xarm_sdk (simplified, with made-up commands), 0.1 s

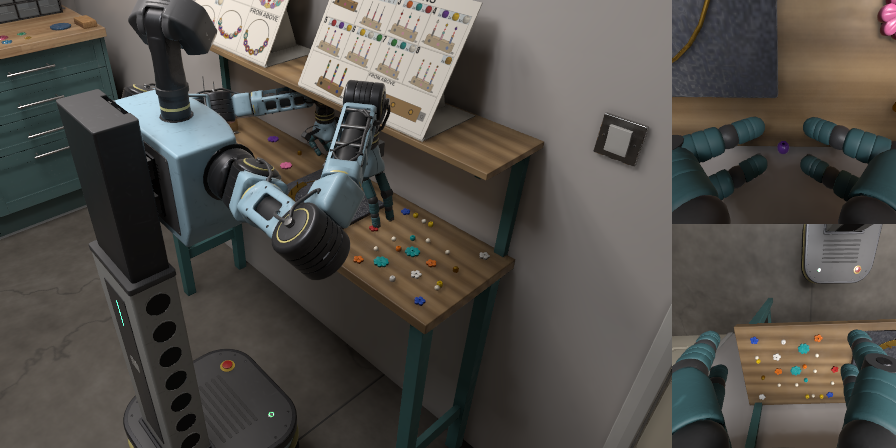R 251 -351 1071, 0 0 -100, 0 100 0, 112, tips 19 -66 131, 19 66 131, -19 66 131, -19 -66 131. L 598 158 834, 9 0 -100, -2 100 0, 28, tips 19 22 109, 19 -22 109, -19 -22 109, -19 22 109. Base. Camera -415 -1040 1706, 53 61 -58, 76 -65 1
right.set_servo_cartesian([250.9, -351.3, 1071.1, 179.8, -0.2, 179.9])
right.set_gripper_position(850)
right.move_thumb(18.5, -65.9, 131.1)
right.move_index(18.6, 65.7, 131.2)
right.move_middle(-18.6, 65.7, 131.2)
right.move_ring(-18.6, -65.8, 131.2)
left.set_servo_cartesian([598.5, 157.5, 833.8, -179.8, 5.2, -178.6])
left.set_gripper_position(213)
left.move_thumb(18.6, 21.9, 109.2)
left.move_index(18.6, -22.3, 109.3)
left.move_middle(-18.6, -21.9, 109.0)
left.move_ring(-18.6, 22.2, 109.0)
base.move(0.0, 0.0, 0.0)

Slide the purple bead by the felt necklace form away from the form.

right.set_servo_cartesian([250.8, -351.1, 1071.2, 179.8, -0.2, 179.9])
right.move_ring(-18.6, -65.7, 131.2)
left.set_servo_cartesian([599.9, 156.0, 834.3, -179.9, 5.6, -178.6])
left.move_thumb(18.6, 22.1, 109.3)
left.move_index(18.6, -21.8, 108.9)
left.move_middle(-18.6, -21.8, 109.0)
left.move_ring(-18.6, 21.7, 109.0)
base.move(0.0, -0.1, 0.0)
